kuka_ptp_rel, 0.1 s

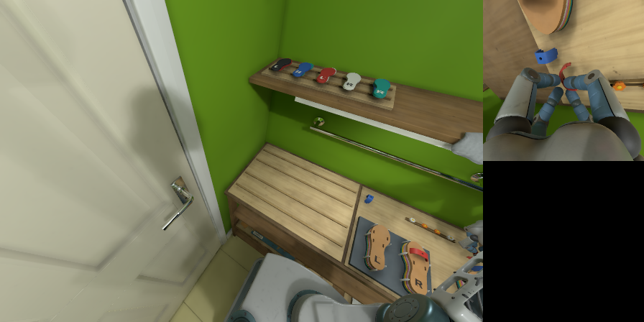R joints 58 -36 56 62 30 49 -75, 600 -462 821, 2 -36 -93, 89 43 -15, 19, tips 0 -20 155, 14 0 154, 0 19 155, -13 0 153. Torso joints 528. Base. Camera 4 205 1495, 53 35 -77, 55 -83 0

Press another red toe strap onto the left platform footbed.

PTP_REL {A1 2.45, A2 -3.85, A3 -4.16, A4 6.01, A5 -2.37, A6 -1.43, A7 0.02}
GRIP(0.0)
SET_thumb({thumb_x 0.0, thumb_y 1.1, thumb_z -0.4})
SET_ring({ring_x 1.3, ring_y 0.0, ring_z -0.9})
